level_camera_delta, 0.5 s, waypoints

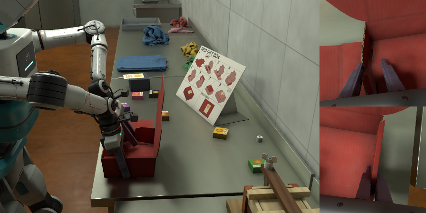R -123 725 1091, 24 97 0, 2 0 -100, 9. L -106 719 1321, 51 86 0, 1 -1 -100, 42. Base. Camera 750, 0 40 92, 100 1 0

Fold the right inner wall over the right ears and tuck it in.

R501498500502499500491 L503418490501499501485 B500500500
